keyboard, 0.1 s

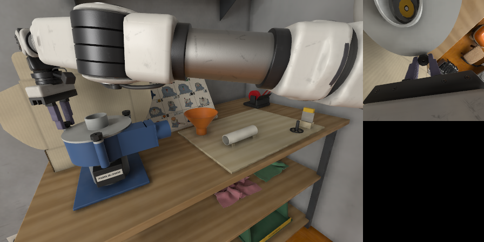R -370 159 470, 0 100 0, -17 0 -98, 25. Base. Camera 362, -3 36 93, 100 9 0

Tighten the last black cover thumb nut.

> z15
